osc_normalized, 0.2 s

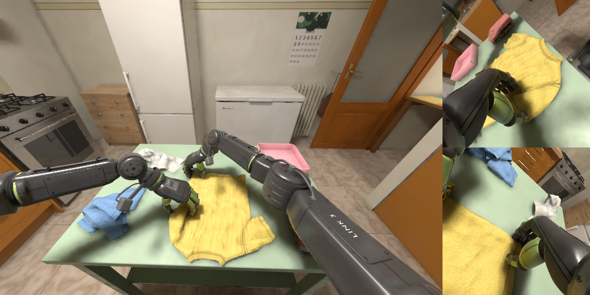R 579 133 816, 1 0 -100, 7 100 0, 33, tips 15 23 124, 21 71 125, 4 71 125, -12 71 121, -27 73 110. L 391 147 841, 0 0 -100, -3 100 0, 56, tips 15 -11 124, 21 -82 125, 4 -83 125, -13 -83 121, -28 -85 110. Base. Camera 110 4 1312, 81 2 -58, 2 -100 0

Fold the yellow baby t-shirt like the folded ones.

[0.000, 0.000, 0.000, 0.000, 0.000, 0.000, 0.31, 0.000, 0.000, 0.000, 0.000, 0.000, 0.000, 0.000, 0.000, 0.000, 0.000, 0.000, 0.000, 0.000, 0.000, 0.000, -0.001, -0.001, -0.019, 0.000, 0.000, 0.000, 0.07, 0.000, -0.019, 0.000, 0.000, 0.016, 0.000, 0.000, 0.016, 0.000, 0.000, 0.016, 0.000, 0.000, 0.012, 0.000, 0.000, 0.000, 0.000]
